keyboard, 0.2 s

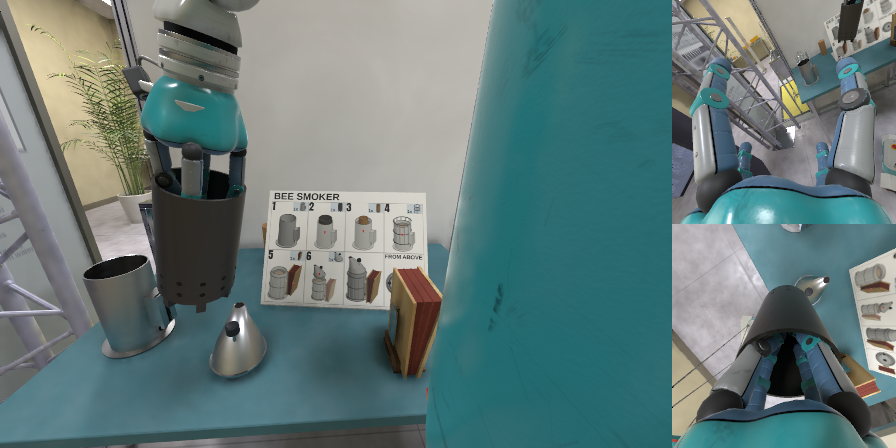R -152 78 254, -28 95 11, 91 23 35, 19, tips 0 -6 127, 15 0 129, 0 26 131, -16 0 129. L -441 -14 -332, -7 14 99, 96 -26 11, 126, tips 0 73 123, 73 0 123, 0 -73 123, -73 0 123. Base. Head -60 20. Camera 408, 0 34 94, 100 0 0

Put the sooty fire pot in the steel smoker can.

R> z107 B 9 0 0.0
